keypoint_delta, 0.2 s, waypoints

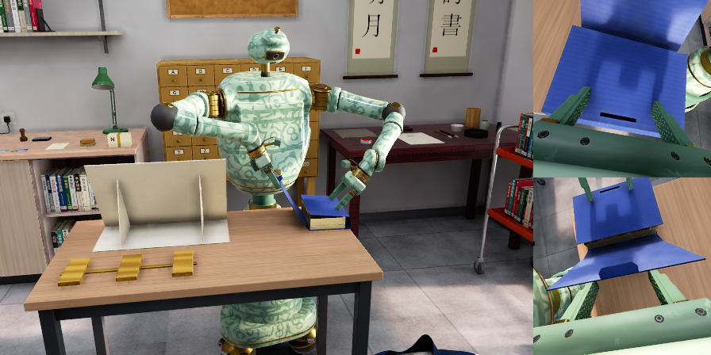R 28 517 1575, 48 87 6, 10 2 -100, 74. L 250 605 1595, -66 75 -6, -9 0 100, 91. Base. Camera 672, 0 30 95, 100 1 0

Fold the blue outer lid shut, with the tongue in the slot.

R548495505478512498478512498 L501501500499499500499499500 B500500500
